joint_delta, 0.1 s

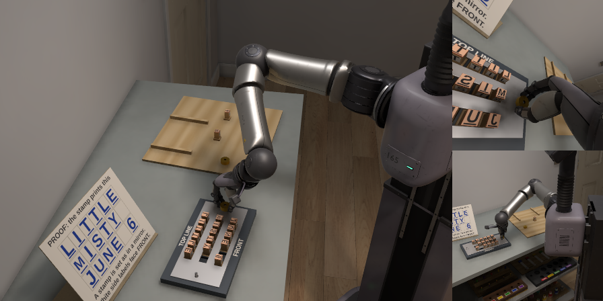R joints 103 68 56 126 -121 -99 143, 390 -288 36, 0 1 -100, 12 -99 -1, 19, tips 13 24 104, 20 55 106, 5 56 105, -9 35 47. Torso joints 792. Base. Camera 1001 449 935, -51 -61 -61, -77 64 0

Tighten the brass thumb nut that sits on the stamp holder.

R485453523430610458634485t502512497i499492498m501495499r500500500 B500500500
